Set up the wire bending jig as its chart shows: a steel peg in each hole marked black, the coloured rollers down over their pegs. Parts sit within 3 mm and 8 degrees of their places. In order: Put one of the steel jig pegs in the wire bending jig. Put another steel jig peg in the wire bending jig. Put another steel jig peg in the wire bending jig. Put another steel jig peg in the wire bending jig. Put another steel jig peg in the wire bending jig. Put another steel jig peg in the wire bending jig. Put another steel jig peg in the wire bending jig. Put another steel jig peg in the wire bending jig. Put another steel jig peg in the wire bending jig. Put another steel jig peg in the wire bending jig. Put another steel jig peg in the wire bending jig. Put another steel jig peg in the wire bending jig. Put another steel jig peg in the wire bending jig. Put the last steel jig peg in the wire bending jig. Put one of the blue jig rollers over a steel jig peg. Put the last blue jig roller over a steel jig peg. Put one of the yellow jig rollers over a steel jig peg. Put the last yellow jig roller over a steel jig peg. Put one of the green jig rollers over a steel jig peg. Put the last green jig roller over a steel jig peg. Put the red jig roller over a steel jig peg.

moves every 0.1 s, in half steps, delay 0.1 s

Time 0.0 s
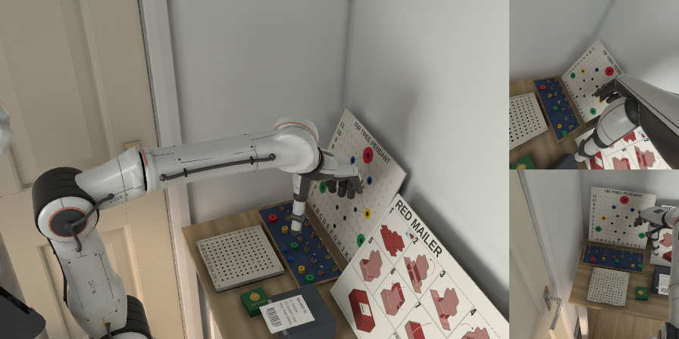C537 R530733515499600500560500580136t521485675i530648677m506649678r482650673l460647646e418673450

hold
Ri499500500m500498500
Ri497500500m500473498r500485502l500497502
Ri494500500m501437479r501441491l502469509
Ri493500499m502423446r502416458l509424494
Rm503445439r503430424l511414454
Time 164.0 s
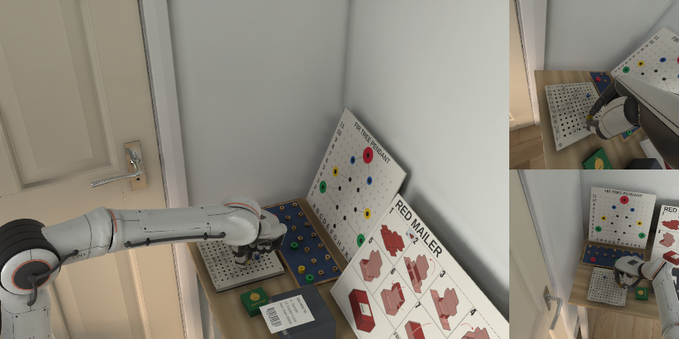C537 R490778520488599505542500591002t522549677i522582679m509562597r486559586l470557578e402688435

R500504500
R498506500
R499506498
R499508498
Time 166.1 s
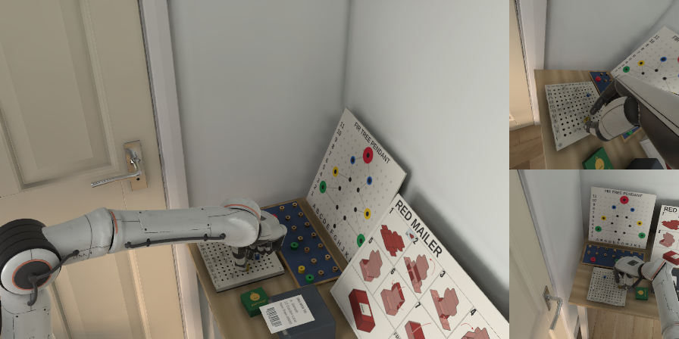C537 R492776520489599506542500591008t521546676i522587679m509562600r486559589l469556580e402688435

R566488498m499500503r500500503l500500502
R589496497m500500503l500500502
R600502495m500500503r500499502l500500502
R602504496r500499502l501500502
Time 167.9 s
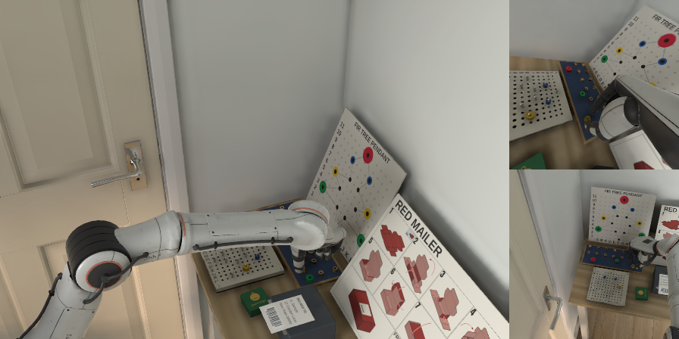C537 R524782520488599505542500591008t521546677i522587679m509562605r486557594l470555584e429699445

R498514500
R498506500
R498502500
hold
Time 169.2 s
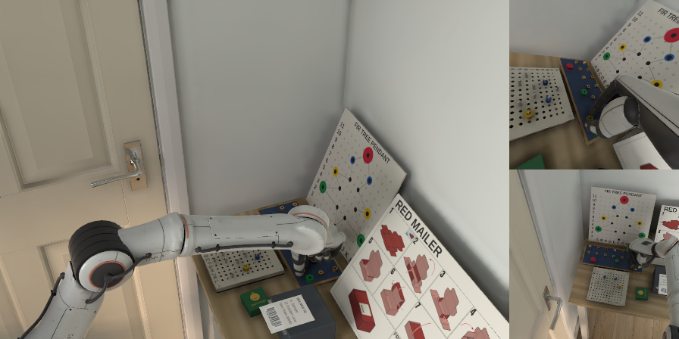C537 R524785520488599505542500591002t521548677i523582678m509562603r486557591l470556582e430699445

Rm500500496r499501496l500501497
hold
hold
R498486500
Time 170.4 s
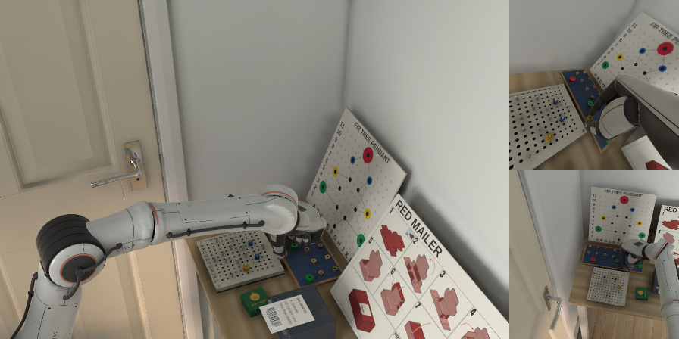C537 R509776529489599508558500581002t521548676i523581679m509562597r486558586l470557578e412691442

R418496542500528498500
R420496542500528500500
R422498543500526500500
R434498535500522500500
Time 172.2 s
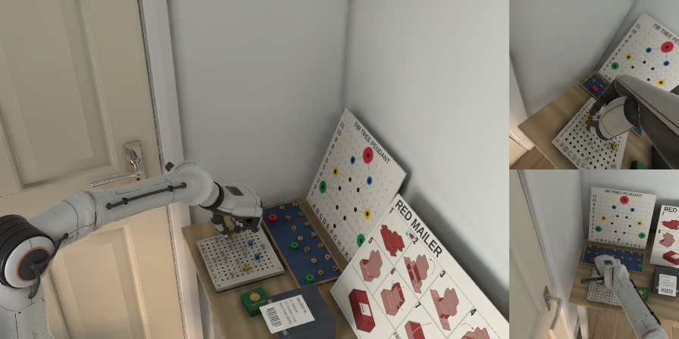C537 R481777544493599510582500557002t522548676i523581679m509562597r486559586l470557578e397688438

R502506499
R502508499
R500506498
R500504498
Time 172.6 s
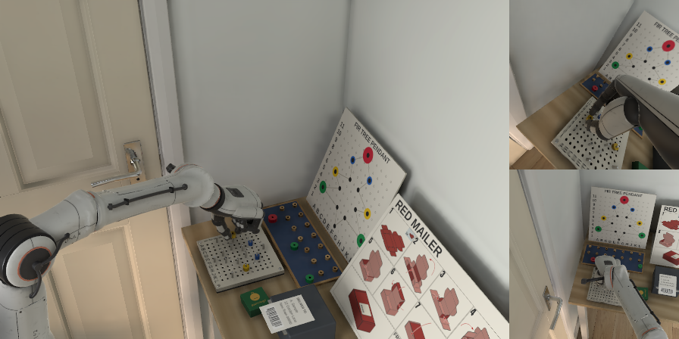C537 R481779544493599510582500557002t522548676i523581679m509562597r486559586l470557578e398688438

R500504498
R499506498
R498508500
R500508500
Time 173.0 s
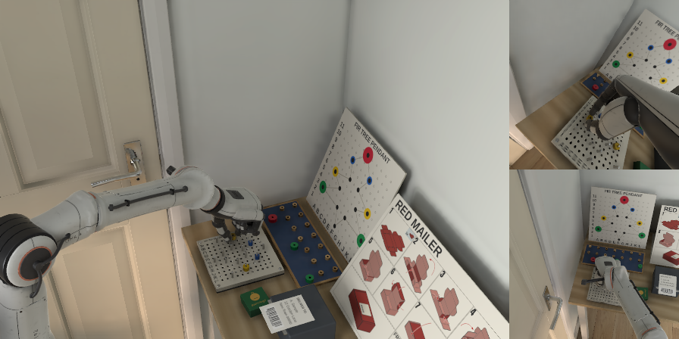C537 R481780544493599510582500557002t522548676i523581679m509562597r486559586l470557578e398688438

R500510498
R500508498
R500506498
R499504498
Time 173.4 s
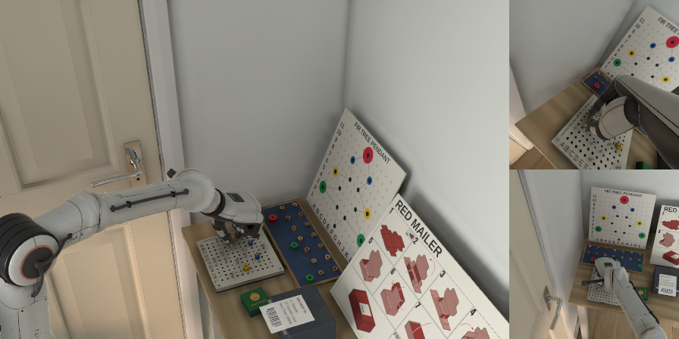C537 R481783544493599510582500557002t522548677i523581679m509562597r486559586l470557578e399688439

hold
hold
Rt501503499i500497499
R500500500t500501500i500499500
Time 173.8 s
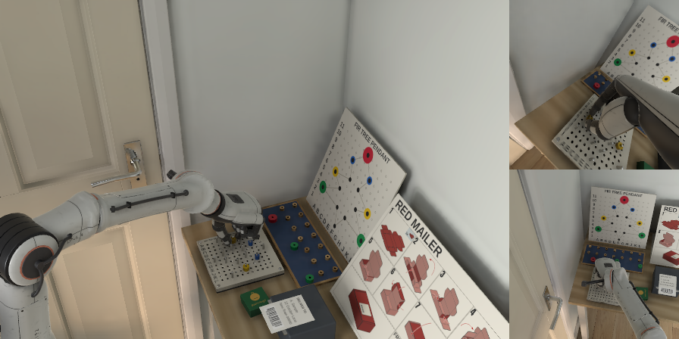C537 R481783544493599510582500557002t522548677i523581679m509562597r486559586l470557578e398688439

Rt500499500i500501500
R500498498t500499500i500501500
R499490498t500498500i500502500
R499482498t500498500i500503500
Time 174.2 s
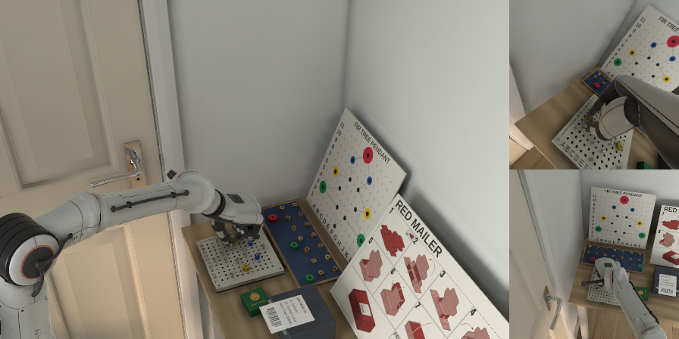C537 R481783544493599510582500557005t522546677i523583679m509562597r486559586l470557578e398688439

R500472500
R502468499i499504500m500500503r500500503l500499502
R515470497500504500500t500499500i499504500m500499505l500498504
R532476493500508500500m500499507l500499505
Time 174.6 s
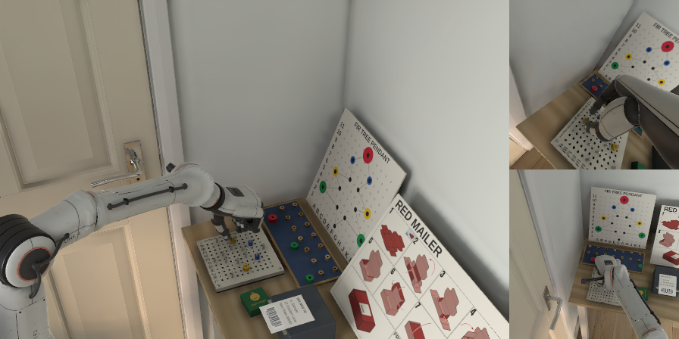C537 R484776544493599511583500555009t521545677i522587678m509562600r486558589l469556581e398688438

R555486493500514500500r500500503l501499503
R575496489500520500500m499500503r500500503l501500503
R585500488500524500500m499501502
R590500487500524498500r500499502
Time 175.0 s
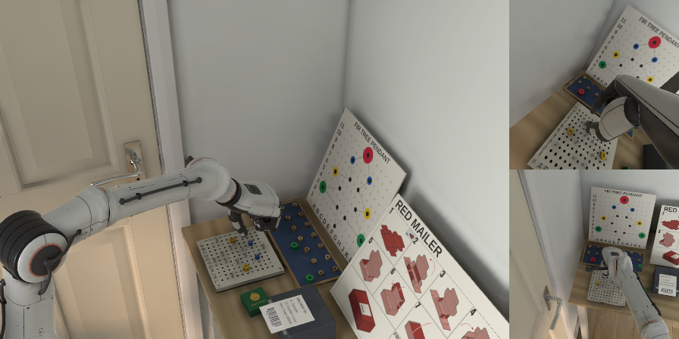C537 R498775542494599511590501544009t521544677i522588679m509562604r486558592l470555584e404690443

R589500489500524498500
R585502490500524498500r500499502
R568512490500520498500
R549520491500514498500
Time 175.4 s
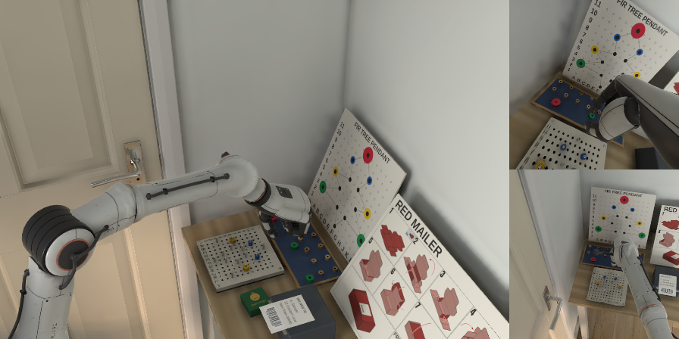C537 R517777540495599513596501528010t521544677i522589679m509562605r486557594l470555585e413693450

R528522496501508496500
R509518498
R500510498
hold
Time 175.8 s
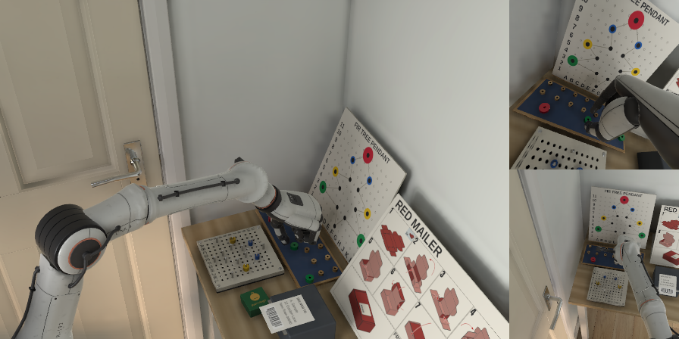C537 R520780540497599513597500525010t521544677i522589679m509562605r486557594l470555585e416695451

hold
hold
hold
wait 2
R500508498
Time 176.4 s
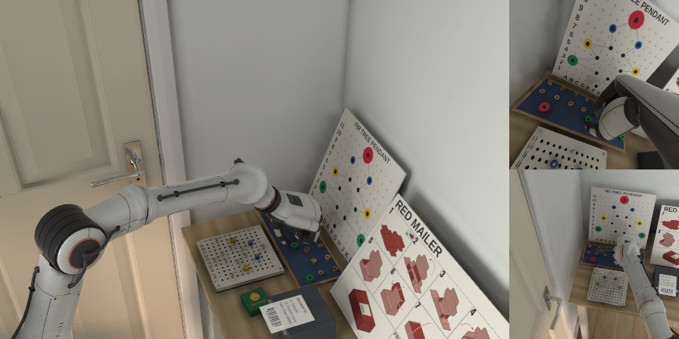C537 R520781540497599513597499525010t521544677i522589679m509562605r486557594l470555585e416695451

R502518499
R502520499
R500512500
R498506500
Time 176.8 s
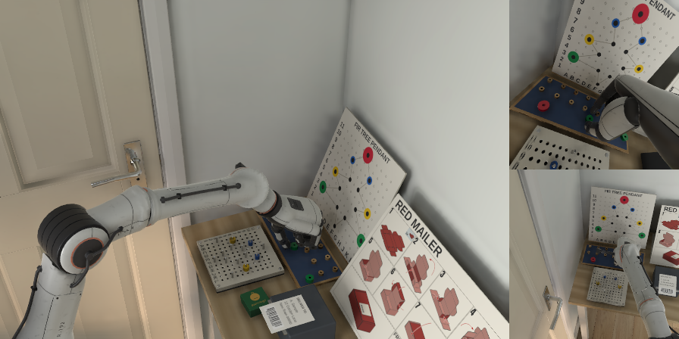C537 R520785540497599513597500525010t521544677i522589679m509562605r486557594l470555585e417695452

R499504498
R499502498
hold
Rt500503500i501496500
Rt500505500i501493500
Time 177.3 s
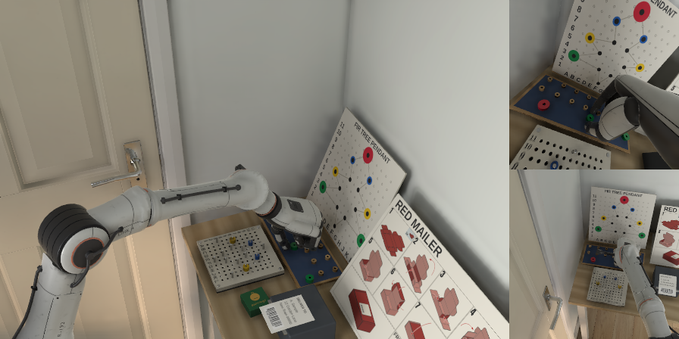C537 R520785540497599513597500525010t521544677i522588679m509562605r486557594l470555585e417695452

Rt500505500
Rt500506500i500493500
Rt500505498i500496498m500500499r500500499l500500499
Ri500495498m500500496r500500496l500501497
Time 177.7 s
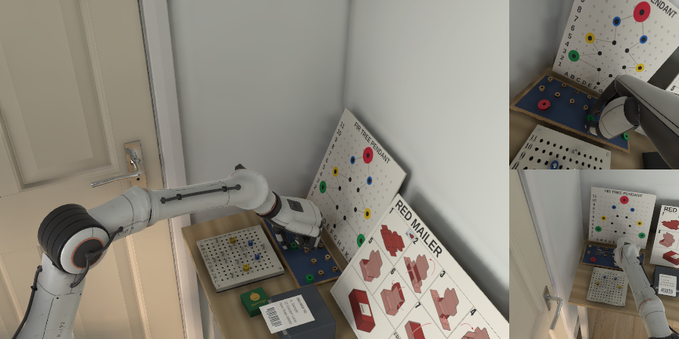C537 R520785540497599513597500525006t521546678i523583680m508562605r486557594l470555585e417695452

Rt501505498m500500495l501500496
Rm500500495r500500496l501501496
Rm500500496r500501496l500501497
hold
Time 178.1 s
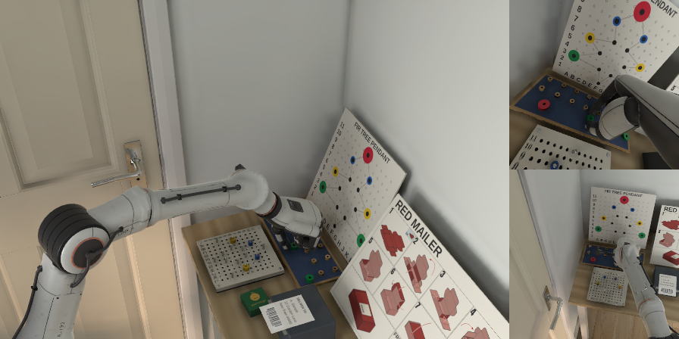C537 R520785540497599513597500525006t521546677i522583679m509563600r486557588l470557580e417695452

hold
R499488498
R497474497t500505499m500499498r500501499l501500499
R490460491500502500500
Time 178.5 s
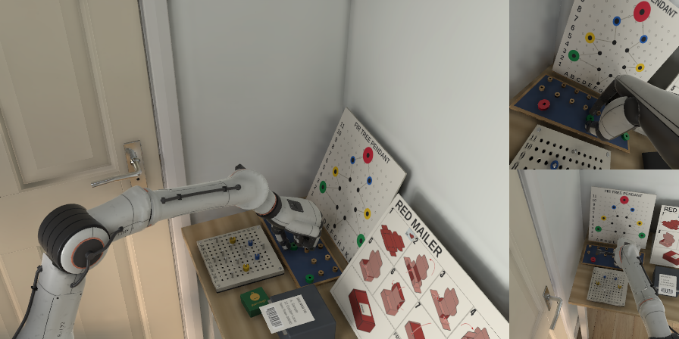C537 R520784540497599513597500525006t521546677i522583679m509563598r486558587l469557579e416695452

R477456484500504500500
R452466468500506500500
R428482450500508500500
R415492442500510500500
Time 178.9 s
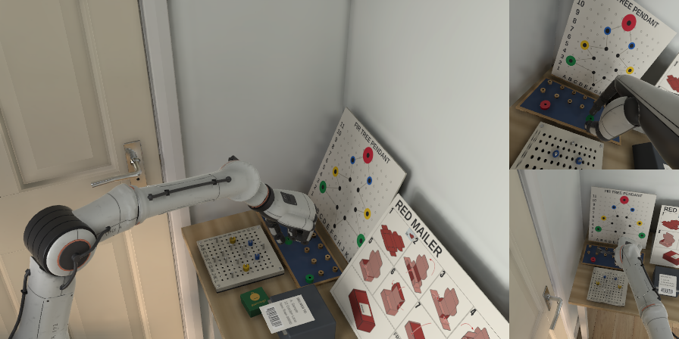C537 R510776533498599514598499521006t521546677i522583679m509562597r486559586l470557578e406690444

R412498439498512501500
R410500437497512503500
R412500439497510503500
R424500447498508501500
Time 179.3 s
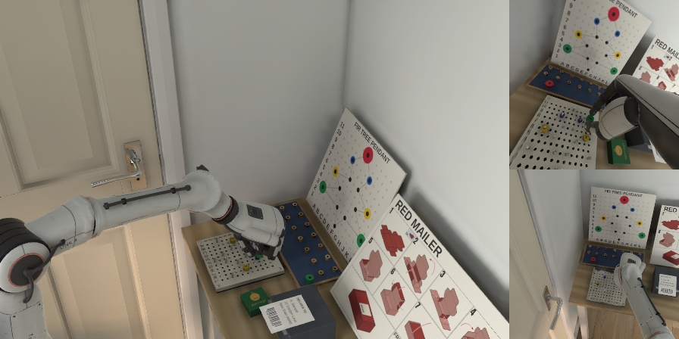C537 R493776521499599514599499513006t521546677i522583679m509562597r486559586l470557578e390687429

R440502459498508501500
R461506472
R481508487497502503500
R493506494
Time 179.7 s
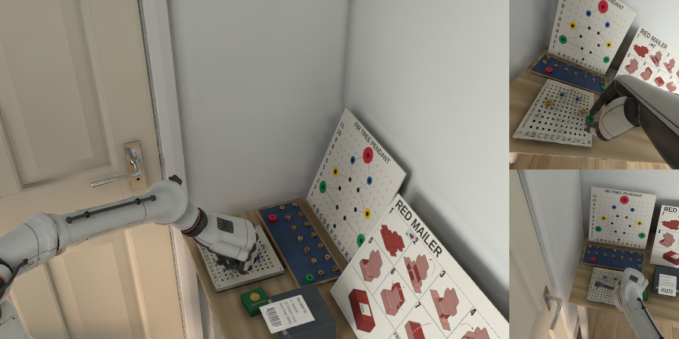C537 R482777513501599514600498508006t521546677i522583679m509562597r486559586l470557578e384687422

hold
hold
hold
hold
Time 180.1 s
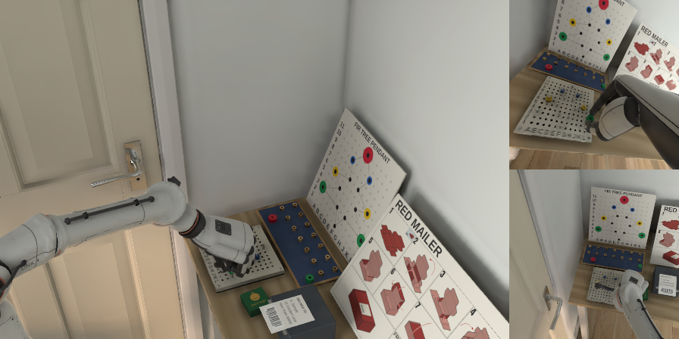C537 R482777513499599513600500508006t521546677i522583679m509562597r486559586l470557578e384687422

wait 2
R500502500
R500504500
R500506500
R500506500
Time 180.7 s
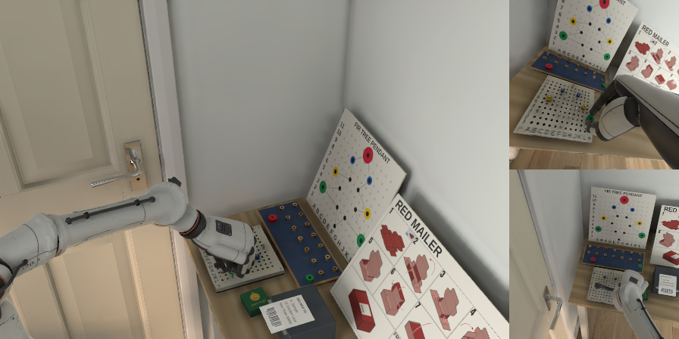C537 R482778513499599513600500508006t521546677i522583679m509562597r486559586l470557578e384687422

R500506500
R500504500
R500506500
R500508498
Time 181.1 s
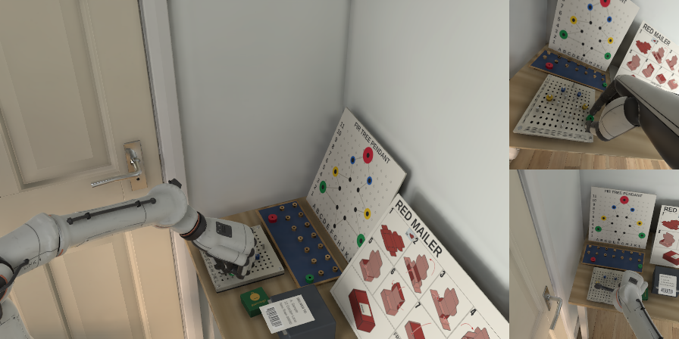C537 R482780513499599513600500508006t521546677i522583679m509562597r486559586l470557578e385687423

R500510498
R499510498
R498510500
R500508500
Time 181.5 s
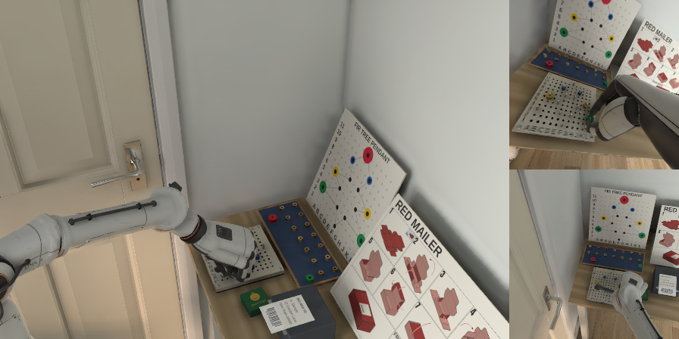C537 R482782513499599513600500508006t521546677i522583679m509562597r486559586l470557578e385687423

hold
R500502498
hold
hold
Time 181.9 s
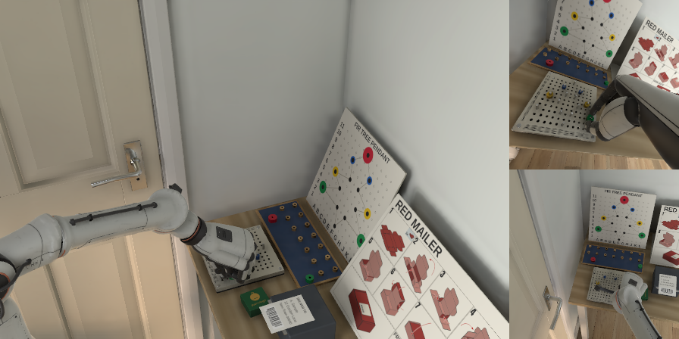C537 R482783513499599513600500508006t521546677i522583679m509562597r486559586l470557578e385687423

hold
Rt499503499i500498499
R500500500t500501500i500499500
Rt500499500i500501500
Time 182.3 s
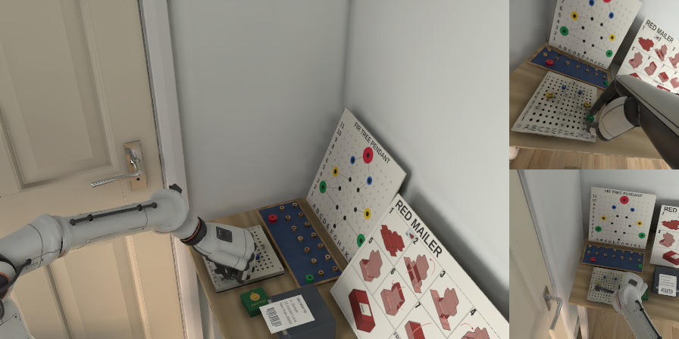C537 R482783513499599513600500508007t520545677i522583679m509562597r486559586l470557578e385687424

Rt501498500i500502500
R500490498t501498500i500503500
R500482498t500497500i499504500
R500474500t500498500i499504500m500500501r500500501l500500501
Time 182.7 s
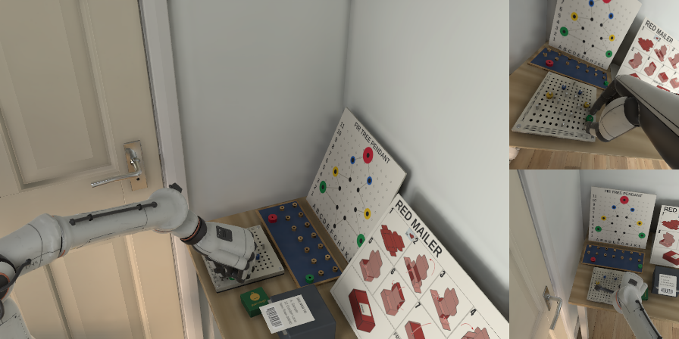C537 R482781513499599513600500508010t521543677i522585678m509562597r486559586l470557578e385687423

R502470499t500501500m500500503r500500503l500499502
R517472498t500503500m500499505r500498504l501498504
R540476497498500500500m500499505r500498504l501498504
R566486498496500501500m499500503r500499504l500500502
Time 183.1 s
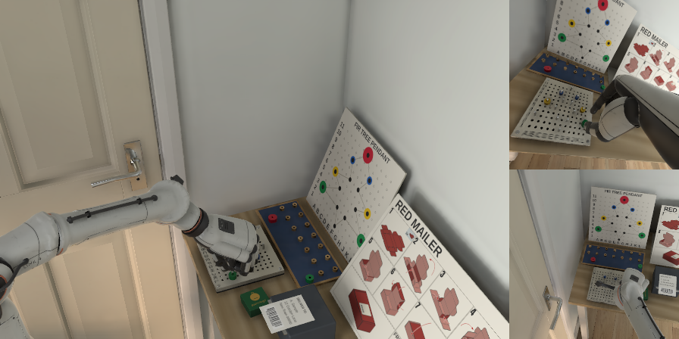C537 R486775513500599512600499508010t521544677i522588678m509561602r486557590l470555582e386687424

R587496497496500501500i501500500m499500503l500500502
R600500495496500499500m499501503r499500502l500500502
R606500495497500497500
R606500495495500497500
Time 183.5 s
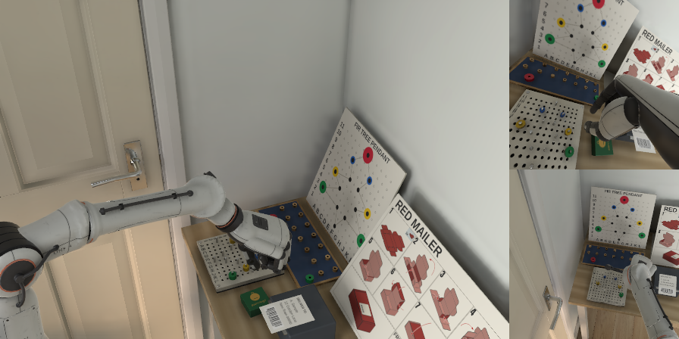C537 R510775512498600508600501508009t521544677i523588679m508562605r486557593l470555584e398688435

R600502495495500497500
R585510496
R563522497499500496500
R533524498499500496500
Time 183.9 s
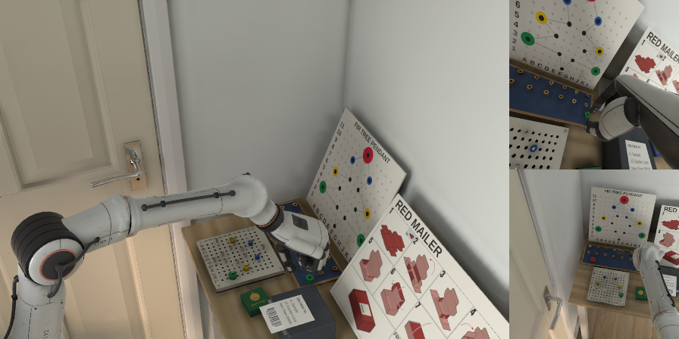C537 R527779511498600505600501509010t521545677i523588679m508562605r486557593l470555584e411691443

R511520498
R500510498
hold
hold
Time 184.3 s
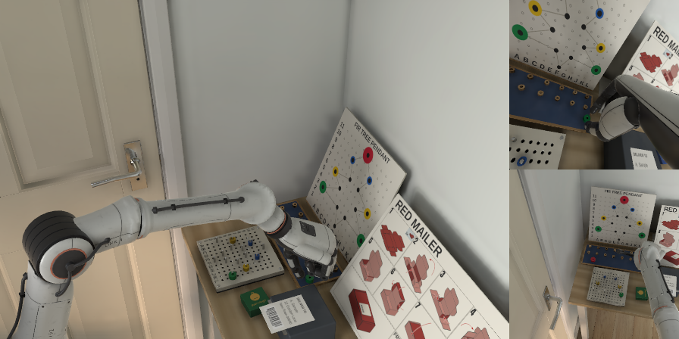C537 R528781511500600505600500509010t521545677i523588679m508562605r486557593l470555584e412692444

Rm499500500
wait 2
Rm499500500
Ri501500500
Rm499500500
Rm499500500
Ri501500500
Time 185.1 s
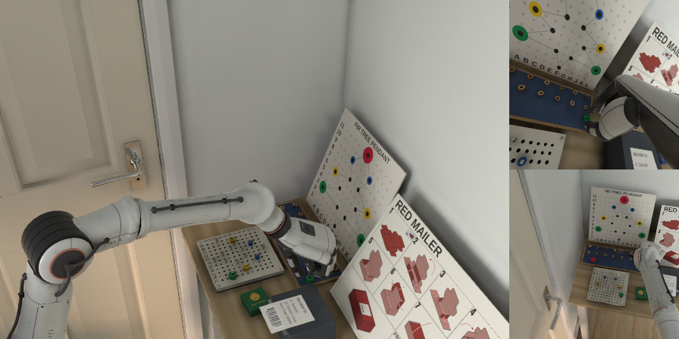C537 R528781511500600505600500509009t521544677i526587678m506562606r486557593l470555584e412692444

Rm499500500
hold
Rm499500500
hold
R498500500m499499500
R502508500i500501500m499499500
R504516501i501501500m498499500
R504518501
